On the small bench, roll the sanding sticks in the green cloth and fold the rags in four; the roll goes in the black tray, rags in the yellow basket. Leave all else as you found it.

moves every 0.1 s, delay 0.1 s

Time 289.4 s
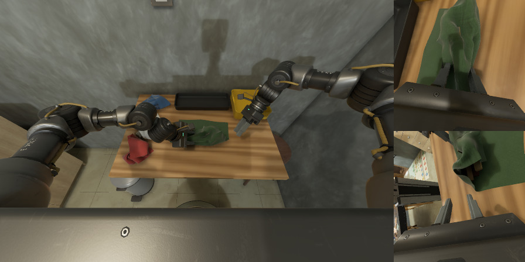C555 R547630337449574456503553585036e615553318 L496645340551579533498540408045e398584318 E500555

hold
hold
L499499500
L498496499
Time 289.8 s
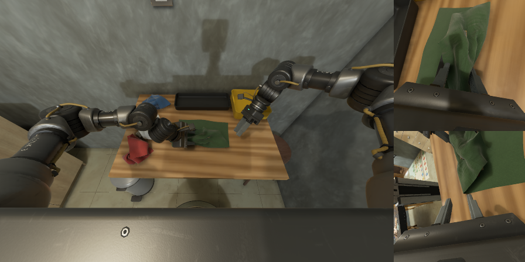C555 R547629337449574456503553585036e615553317 L496645340551579533498540408045e398584318 E500555

L496492498
L492485496
L488479495
L485475494
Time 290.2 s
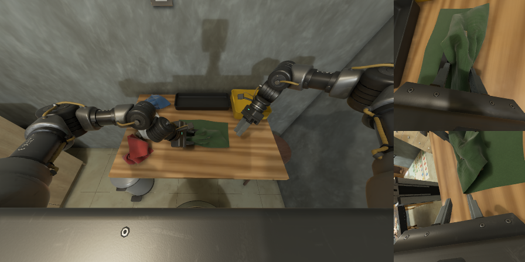C555 R547630337449574456503553585036e615553317 L494641339551579534498540408045e395580318 E500555

L483476495498500501500
L480479497494500502500
L476483501491499504500
L473488504488499506500
